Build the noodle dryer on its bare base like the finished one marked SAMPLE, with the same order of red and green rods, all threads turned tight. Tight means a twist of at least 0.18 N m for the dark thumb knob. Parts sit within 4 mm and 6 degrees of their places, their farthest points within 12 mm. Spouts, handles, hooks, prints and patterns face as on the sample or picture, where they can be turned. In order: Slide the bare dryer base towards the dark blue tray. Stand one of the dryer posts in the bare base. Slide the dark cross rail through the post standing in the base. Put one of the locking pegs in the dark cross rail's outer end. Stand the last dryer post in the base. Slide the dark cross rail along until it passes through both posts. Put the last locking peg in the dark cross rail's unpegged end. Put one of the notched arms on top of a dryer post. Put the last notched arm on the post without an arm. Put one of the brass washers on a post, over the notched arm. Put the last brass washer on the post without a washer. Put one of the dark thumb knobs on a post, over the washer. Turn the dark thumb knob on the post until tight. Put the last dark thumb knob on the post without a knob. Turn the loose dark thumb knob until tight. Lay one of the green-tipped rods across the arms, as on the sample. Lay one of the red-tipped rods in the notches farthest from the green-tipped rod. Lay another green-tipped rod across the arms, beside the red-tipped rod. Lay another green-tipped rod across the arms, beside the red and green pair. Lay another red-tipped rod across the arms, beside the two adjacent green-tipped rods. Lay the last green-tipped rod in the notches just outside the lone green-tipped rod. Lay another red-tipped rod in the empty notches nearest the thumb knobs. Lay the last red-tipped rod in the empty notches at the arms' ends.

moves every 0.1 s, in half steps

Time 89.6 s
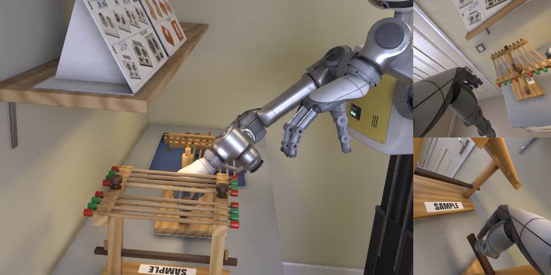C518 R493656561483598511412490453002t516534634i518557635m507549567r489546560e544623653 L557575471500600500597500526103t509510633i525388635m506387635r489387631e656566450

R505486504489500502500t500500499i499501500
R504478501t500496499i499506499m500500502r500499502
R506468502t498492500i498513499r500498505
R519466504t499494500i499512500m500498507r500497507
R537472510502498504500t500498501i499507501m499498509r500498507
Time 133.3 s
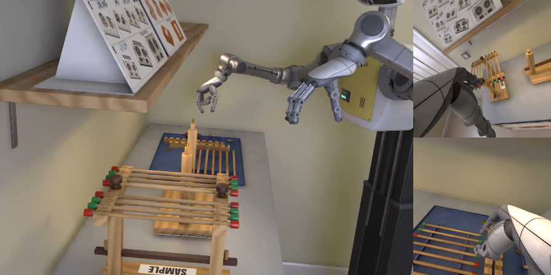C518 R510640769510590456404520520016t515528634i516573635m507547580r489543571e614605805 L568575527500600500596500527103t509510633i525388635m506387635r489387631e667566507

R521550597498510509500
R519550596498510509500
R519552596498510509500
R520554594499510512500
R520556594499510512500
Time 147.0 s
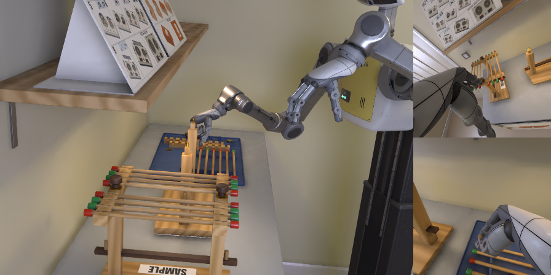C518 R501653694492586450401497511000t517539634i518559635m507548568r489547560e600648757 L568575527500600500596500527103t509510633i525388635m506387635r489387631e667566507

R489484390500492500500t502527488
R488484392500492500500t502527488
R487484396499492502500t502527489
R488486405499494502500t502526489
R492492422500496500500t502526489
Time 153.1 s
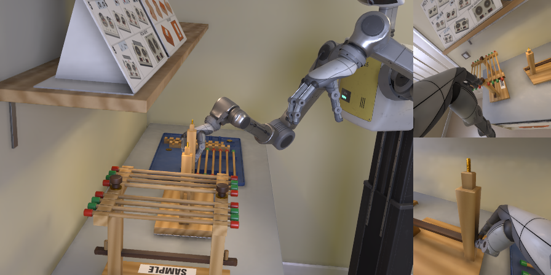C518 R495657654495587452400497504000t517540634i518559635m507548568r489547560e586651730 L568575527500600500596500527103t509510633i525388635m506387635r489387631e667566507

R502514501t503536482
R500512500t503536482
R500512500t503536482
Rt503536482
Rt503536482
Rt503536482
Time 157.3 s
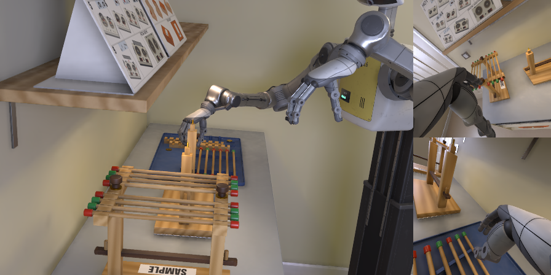C518 R496660714494597476419482445038t514524634i524578635m506577635r489577631e593625785 L568575527500600500596500527103t509510633i525388635m506387635r489387631e667566507

R504516610516468512500t500501500m500499500
R505518608518466513500t501515497i500491498m500496499
R504516607518466513500t500501500i500499500m500499500
R505516608516466512500t500504500i500497500m500498500e505442534
R505516608516466512500t499494502i500504501m500501501
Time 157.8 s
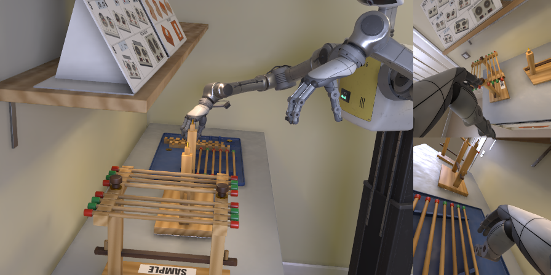C518 R497665743488599488442483421028t515530633i524573635m506574635r489576631e596605800 L568575527500600500596500527103t509510633i525388635m506387635r489387631e667566507

R506516606518466513500m500501500
R506516606518466513500
R506518606516466512500
R504518607518466513500
R504516607518468513500
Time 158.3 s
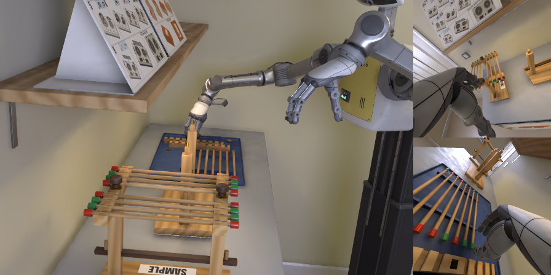C518 R497670772477597498470491405033t515526635i524576635m506575635r489576631e597601802 L568575527500600500596500527103t509510633i525388635m506387635r489387631e667566507

R506516601516468512500
R505516591515472511500
R504512572513476509500
R504508552511482505500
R503502527
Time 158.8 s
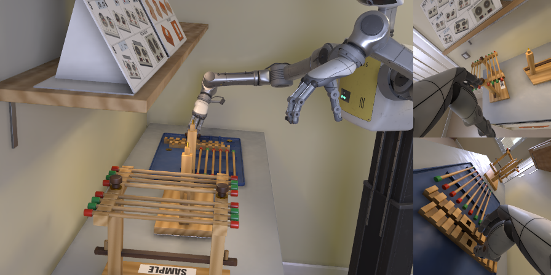C518 R497673791470595501491498400033t515526635i524576635m506575635r489576631e594602800 L568575527500600500596500527103t509510633i525388635m506387635r489387631e667566507

R503500510504498501500
hold
hold
hold
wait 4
R502498497
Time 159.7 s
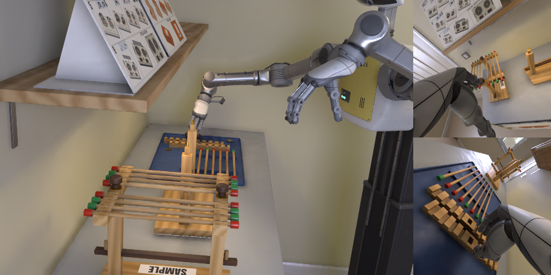C518 R497673792469595503492500400033t515526635i524576635m506575635r489576631e593602800 L568575527500600500596500527103t509510633i525388635m506387635r489387631e667566507

hold
hold
hold
R504510498
R506522499
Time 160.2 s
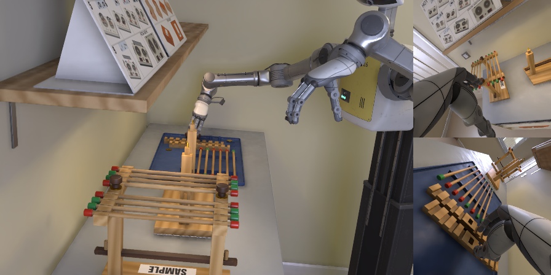C518 R498675792469595503492500400033t515526635i524576635m506575635r489576631e593602800 L568575527500600500596500527103t509510633i525388635m506387635r489387631e667566507

R504528501
R503526500
R501522498
R503514500
R505506504
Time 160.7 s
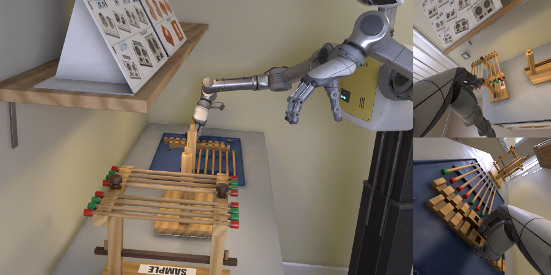C518 R498681792469595502492500400033t515526635i524575635m506575635r489576631e592606798 L568575527500600500596500527103t509510633i525388635m506387635r489387631e667566507

R506502509
R503500512
R503500512
R502500511i500499500
R503500510
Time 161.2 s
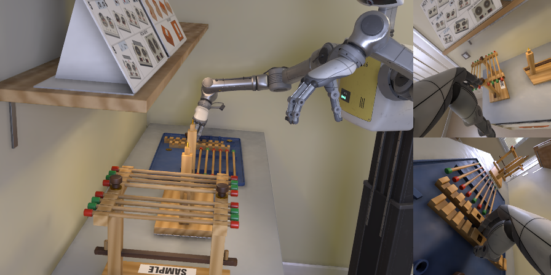C518 R498681795469595502492500400034t514526635i525576635m506575635r489576631e592606797 L568575527500600500596500527103t509510633i525388635m506387635r489387631e667566507

R502504507
R503510502i501498500
R503514500
R503514500i501500500
Ri500501500
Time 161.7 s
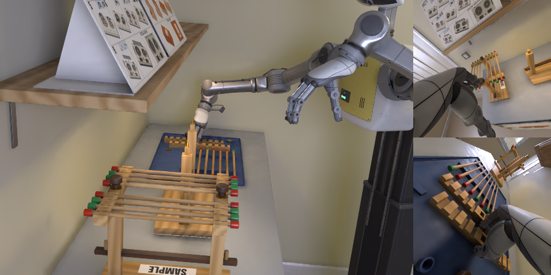C518 R498684796469595502492500400033t514526635i526575636m506576635r489576631e591608796 L568575527500600500596500527103t509510633i525388635m506387635r489387631e667566507

hold
R503498500
hold
Rt502510500i500493500m500493500
Rt502514500i501491501m500491502
Ri501491501m500491502
Rt503517498i501491500m501491501
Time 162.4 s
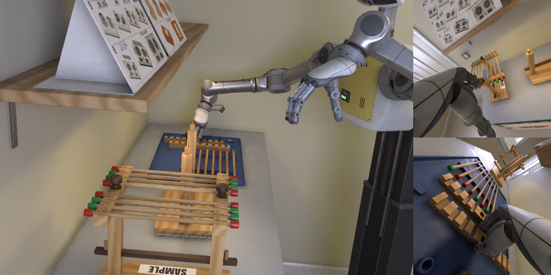C518 R498684795469595502491500400025t515530636i527571637m506571638r489576631e591608796 L568575527500600500596500527103t509510633i525388635m506387635r489387631e667566507

Rt505526494i500490499m501489499
Rt506533490i499489498m500489498
Rt506533490
Rt506534490m499488497
hold
hold
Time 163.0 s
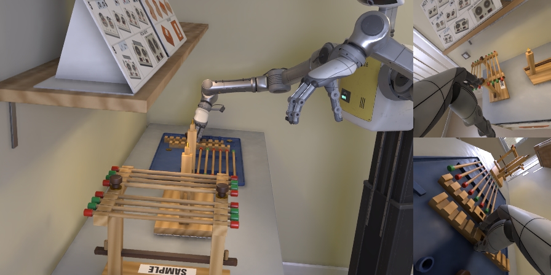C518 R498684796469595502491500400024t515533637i528572638m508573640r489576631e591608796 L568575527500600500596500527103t509510633i525388635m506387635r489387631e667566507

hold
hold
R503488500e498488506
R502466497
R502442487
R507430470501500498500
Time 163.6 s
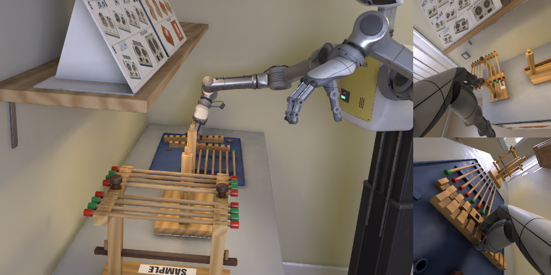C518 R498678795469595503491500400024t516534637i529573639m508574641r489576631e593604799 L567575527500600500596500527103t509510633i525388635m506387635r489387631e667566507

R514432443504500498500
R519442417505498496500
R520448401504498495500e516464519
R518450397504498495500e505464514
R517450399502498497500e498468509
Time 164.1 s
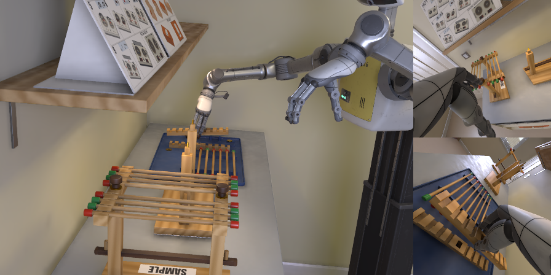C518 R502663774473596507492505400024t516534637i529573639m508574641r489576631e599593805 L568575527500600500596500528103t509510633i525388635m506387635r489387631e667566507

R517450399502498497500
R517450399502498497500
R514450399502498497500
R513450401502498497500
R510450401502498497500
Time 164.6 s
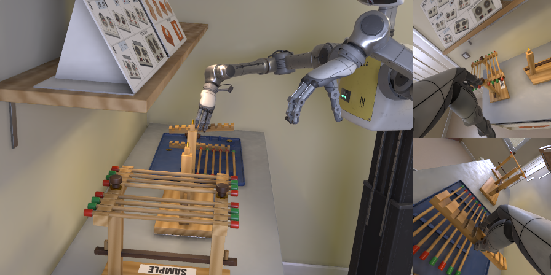C518 R506651748476596510494509401024t516534637i529573639m508574641r489576631e594588805 L568575527500600500596500527103t509510633i525388635m506387635r489387631e667566507

R508448402502498497500
R506448400502498497500
R506448400502498497500
R506448400501498496500
R503448401
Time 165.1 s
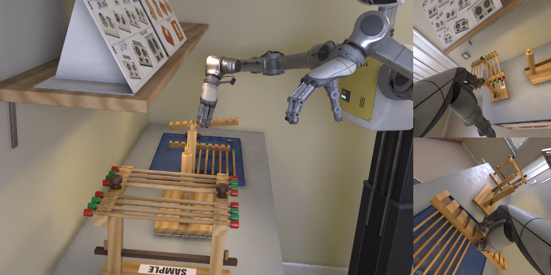C518 R507638721479597513496513401024t516534637i529573639m508574641r489576631e581589798 L568575527500600500596500527103t509510633i525388635m506387635r489387631e667566507

R502448402500500497500
R502448402501500498500
R500448401
R502450400
R503450401
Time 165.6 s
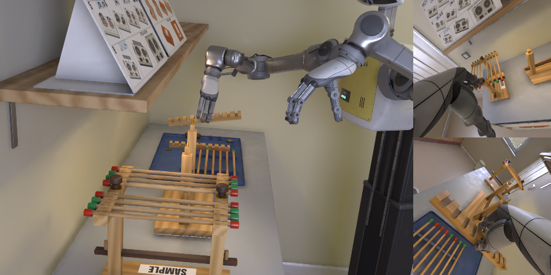C518 R507625695480597514496514401024t516534637i529573639m508574641r489576631e562592783 L568575527500600500596500527103t509510633i525388635m506387635r489387631e667566507

R502450402499498502500
R500450401498498503500
R499450403498500506500
R499450403497500508500
R499452400497500508500
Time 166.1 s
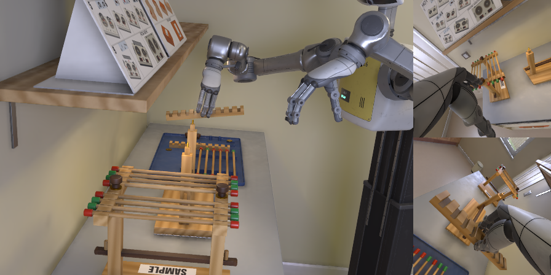C518 R506612669477596514496513401024t516534637i529573639m508574641r489576631e546591762 L568575527500600500596500527103t509510633i525388635m506387635r489387631e667566507

R499456400496500509500
R496460400496500509500
R494464399494500508500
R493472398494500508500
R490478396494500505500
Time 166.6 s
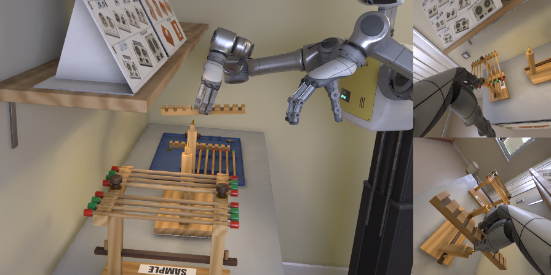C518 R504603641471595511495510401024t516534637i529573639m508575641r489576631e535588738 L568575527500600500596500527103t509510633i525388635m506387635r489387631e667566507

R487486396494500505500
R484492397492500504500
R481502397493500502500
R478506397492502501500
R476512398492502501500
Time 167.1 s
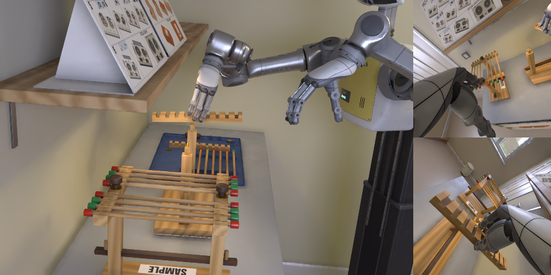C518 R499602612469595507494505400024t516534637i529573639m508575641r489576631e532586712 L568575527500600500596500527103t509510633i525388635m506387635r489387631e667566507

R476514401492500501500
R479514410492500501500
R482514423492502501500
R487520446
R492522470494500501500
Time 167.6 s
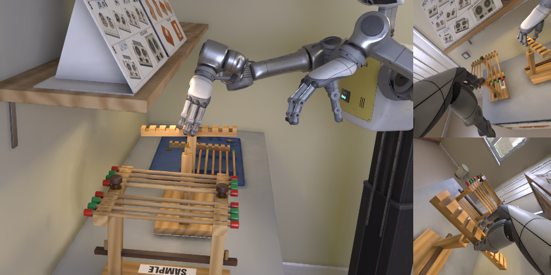C518 R494606589470595503493501400024t516534637i529573639m508575641r489576631e535584692 L568575527500600500596500527103t509510633i525388635m506387635r489387631e667566507

R496516492
R498506503
hold
hold
hold
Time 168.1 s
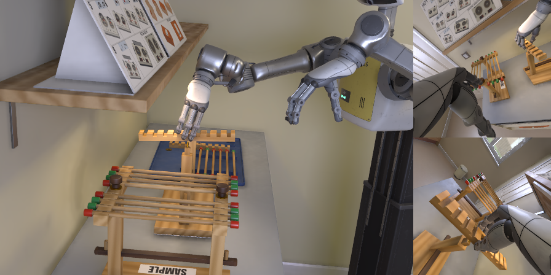C518 R493608587470595501493499400024t516534637i529573639m508575641r489576631e536586691 L568575527500600500596500527103t509510633i525388635m506387635r489387631e667566507

hold
hold
hold
R502498504502500501500
hold
R505496504499500502500
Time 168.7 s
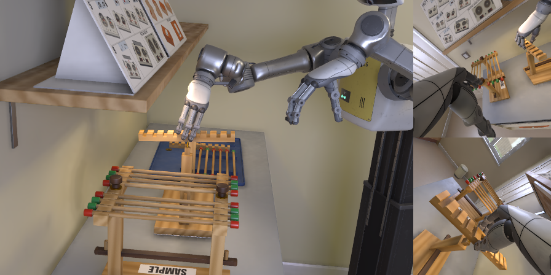C518 R493609587469595502493500400024t516534637i529573639m508575641r489576631e536586691 L568575527500600500596500527103t509510633i525388635m506387635r489387631e667566507

R505498506496502502500
R504500508495502504500
R506502509492502507500
R508502509492502507500
R507502508492502507500
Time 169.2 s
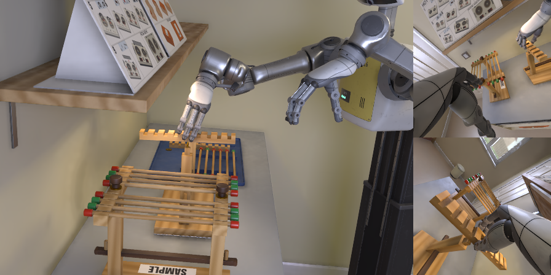C518 R494609588465594498491494401024t516534637i529573639m508575641r489576631e536590695 L568575527500600500596500527103t509510633i525388635m506387635r489387631e667566507

R505504506
R505506504
R503508502
R502510504
R502508504
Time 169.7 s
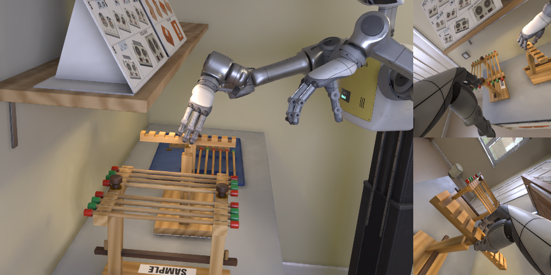C518 R494612588464593496491492401024t516534637i529573639m508575641r489576631e537592696 L568575527500600500596500527103t509510633i525388635m506387635r489387631e667566507

R502508504
R502508504
R502508504499500502500
R502508501
R502508501
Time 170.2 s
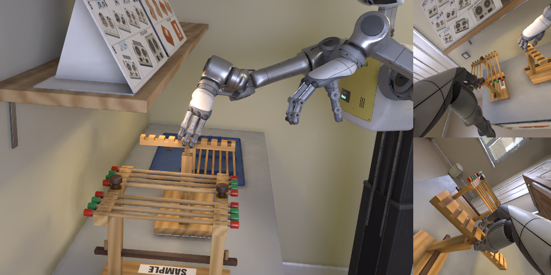C518 R494615588463593496491492401024t516534637i529573639m508575641r489576631e537594696 L568575527500600500596500527103t509510633i525388635m506387635r489387631e667566507

R502508504
R502510504
R502510504
R503508502
R505508504
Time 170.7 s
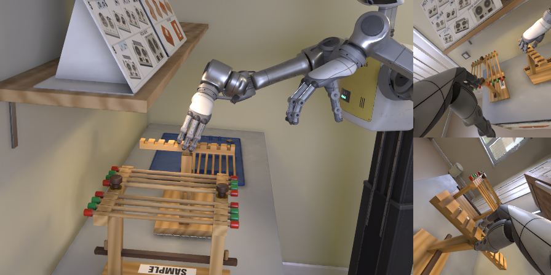C518 R494618588463593496491492401024t516534637i529573639m508575641r489576631e538596696 L568575527500600500596500527103t509510633i525388635m506387635r489387631e667566507

R506508502
R506508502
R503508502
R503508502
R503508502
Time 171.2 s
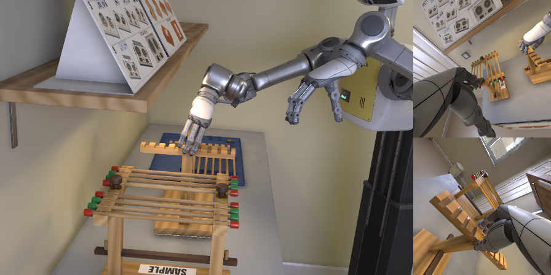C518 R495620588463593496491492401024t516534637i529573639m508575641r489576631e538598696 L568575527500600500596500527103t509510633i525388635m506387635r489387631e667566507

R502508504
R502508504502500501500
hold
R499506504
hold
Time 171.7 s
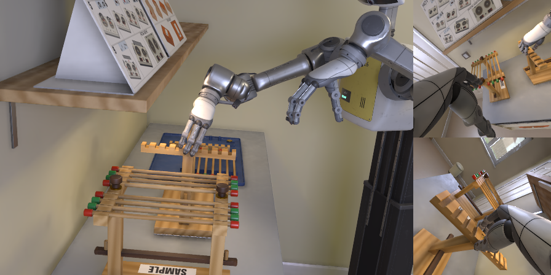C518 R495621588462592496491492401024t516534637i529574639m508575641r489576631e539598696 L568575527500600500596500527103t509510633i525388635m506387635r489387631e667566507

R499504504t501503499i499493499m499492498
R502500501t500501500i500499500m500499500
R503498502t500500499i500501500m500501500r500501500
Rt500502500i500502500m500502500
R502490504t500501500i500502500m500502500r500502500
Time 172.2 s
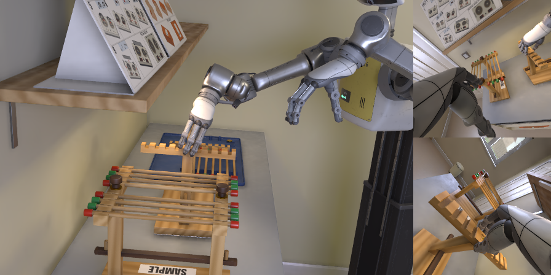C518 R495621588462593496491492401028t515532637i529575639m508576642r489576631e539598696 L568575527500600500596500527103t509510633i525388635m506387635r489387631e667566507

R504474505r500502500
R508460516t500497499i499504499m500503499r500505500
R511454535t500497498i497500498m499499497r500508500
R511456563501500498500t500496498i497499498m499499496r500510500
R509460589502500497500t499496498i498501498m499500496r500510500
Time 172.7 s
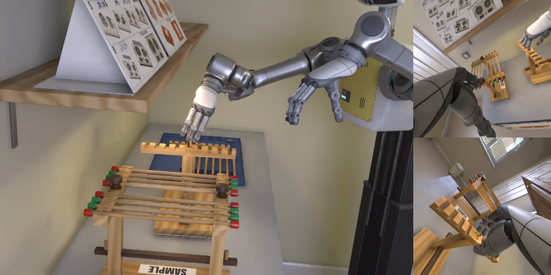C518 R497612594462593496491493401031t515529635i526576637m508576638r489585631e536595702 L568575527500600500596500527103t509510633i525388635m506387635r489387631e667566507

R509466606505500496500t499494499i499504499m499503497r500511500
R510468611t499493499i499506499m499505498r500510500
R509474613505500496500i499503499m499503499r500505500
R508478615507500498500r500501500
R508486615507498498500i500499500r500498500
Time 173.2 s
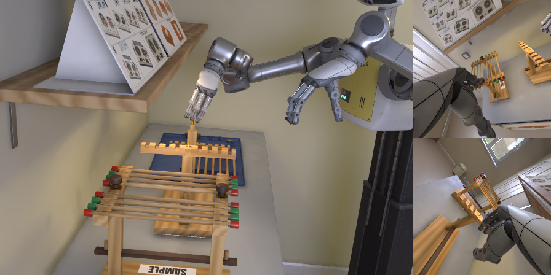C518 R498605619464593499491496400043t514522634i525581635m506580635r488597632e535593726 L568575527500600500596500527103t509510633i525388635m506387635r489387631e667566507

R505492615507498498500
R504500617508498496500r500497500
R501506617510498497500r500497500
R501512617508498499500r500497500
R502516616508500499500r500497500
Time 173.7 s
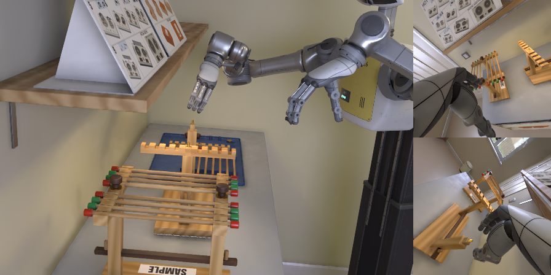C518 R499605652465593505493502400043t514521634i525580635m506580635r489593632e541591751 L568575527500600500596500527103t509510633i525388635m506387635r489387631e667566507

R502520616507500498500r500497500
R503522614507498498500r500497500
R506526614
R509530613504500498500r500497500
R511534610502500497500
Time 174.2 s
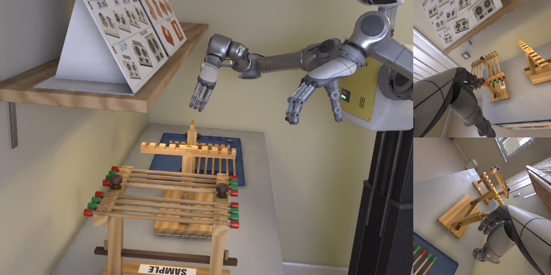C518 R500611681466594508494507400043t514521634i525580635m506580635r489589632e555589776 L568575527500600500596500527103t509510633i525388635m506387635r489387631e667566507

R514538609500500497500r500497500e572496578
R516542606498500496500r500497500
R518546605498502496500r500497500
R514550602497502498500r500497500
R514554599497500498500r500497500
